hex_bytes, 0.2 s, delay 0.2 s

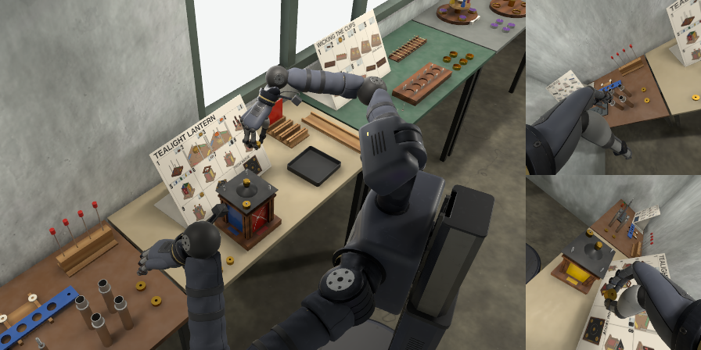R -19 1049 1216, 0 100 0, -70 0 -71, 16, tips 15 31 124, 24 61 125, 6 63 126, -10 43 56, -22 42 51. L -204 939 641, 0 100 0, 90 0 -44, 96, tips 15 12 123, 21 -106 124, 4 -106 125, -13 -107 122, -28 -104 102. Base. Camera 1287, 0 70 71, 100 0 0

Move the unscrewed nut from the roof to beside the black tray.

6946399347FD809B75FC6814801808800800800800800800800800800800800800800800800800800800000800800800800800800800800800800800800800800800800800800
